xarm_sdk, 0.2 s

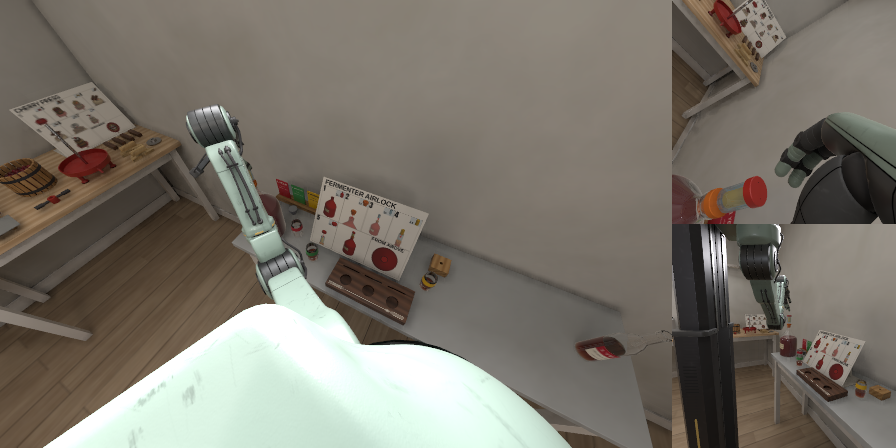R 214 702 435, 40 19 -90, -10 98 16, 58, tips 19 18 149, 31 96 150, 9 95 150, -13 48 80. Camera 77 59 861, 39 48 -79, 78 -63 0
arm.set_servo_cartesian([213.9, 701.8, 434.6, 169.7, 24.1, -178.3])
arm.set_gripper_position(429)
arm.move_thumb(18.9, 18.0, 149.0)
arm.move_index(30.7, 95.7, 150.3)
arm.move_middle(8.6, 94.7, 150.2)
arm.move_ring(-13.3, 48.2, 79.7)

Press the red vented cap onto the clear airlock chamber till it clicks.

arm.set_servo_cartesian([200.3, 658.7, 448.7, 166.9, 24.9, -179.5])
arm.set_gripper_position(451)
arm.move_thumb(19.0, 17.0, 149.0)
arm.move_index(30.7, 96.7, 150.3)
arm.move_middle(8.6, 95.7, 150.2)
arm.move_ring(-13.3, 48.8, 79.8)
